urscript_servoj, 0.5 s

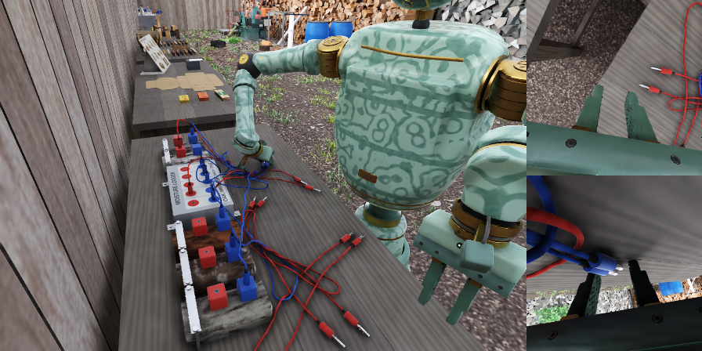R joints 74 71 -117 113 119 -112 62, 171 -423 16, -66 -27 -70, 37 -93 1, 37. L joints 83 62 -74 106 114 -109 77, 486 333 209, 17 1 -99, 0 -100 -1, 28. Torso joints 382. Base. Camera 850 385 578, -55 -66 -51, -77 63 0
servoj([1.2864, 1.2369, -2.0499, 1.9712, 2.0714, -1.9547, 1.0864]) # right
rq_move(170) # right
servoj([1.4427, 1.0824, -1.2888, 1.8476, 1.9878, -1.9011, 1.3512]) # left
rq_move(189) # left
set_torso([0.382])
set_base([0.000, 0.000, 0.0000])

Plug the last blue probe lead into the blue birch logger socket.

servoj([1.3518, 1.2341, -2.0533, 1.9903, 2.1718, -2.0487, 1.1427]) # right
rq_move(171) # right
servoj([1.4421, 1.0808, -1.2885, 1.8436, 1.9878, -1.9008, 1.3485]) # left
set_base([0.000, 0.000, -0.0002])
